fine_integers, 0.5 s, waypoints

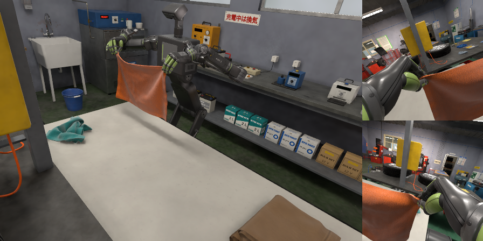R 449 -122 1214, 41 52 -75, 87 3 50, 0, tips 16 37 122, 22 48 125, 5 43 123, -12 47 122, -28 84 110. L 430 341 1219, 48 -36 -80, -86 -3 -51, 0, tips 16 -38 124, 22 -51 126, 4 -49 126, -13 -47 122, -28 -49 109. Base. Camera 1199 1222 1549, -64 -61 -47, -72 69 8
44945,-12246,121404,-18687,-22402,-11085,0,1636,3707,12230,2156,4767,12481,460,4281,12337,-1241,4729,12205,-2764,8354,10977,42994,34112,121880,-19562,21088,-9402,0,1621,-3812,12446,2166,-5056,12572,382,-4931,12598,-1257,-4713,12198,-2788,-4898,10933,0,0,0

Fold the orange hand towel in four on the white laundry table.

44933,-12250,121467,-18687,-22415,-11076,0,2135,7289,10164,1713,2346,11097,527,3432,11794,-1242,4808,12206,-2763,8359,10975,42996,34009,121832,-19555,21088,-9421,0,2193,-8230,9734,1767,-2339,11065,549,-3499,11732,-1257,-4707,12199,-2787,-4893,10933,4,-2,-1
